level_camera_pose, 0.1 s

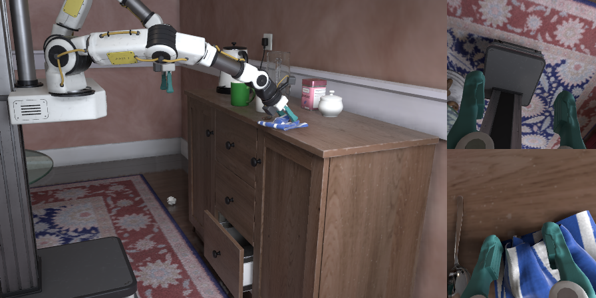R 219 284 1397, 61 70 39, 53 0 -85, 42. L -206 214 1550, 0 100 0, 39 0 -92, 72. Camera 1109, 0 28 96, 100 -1 0
R555571599561570539553500415042 L449553637500600500539500408072

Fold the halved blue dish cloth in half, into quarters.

R556571598561569539553500415072
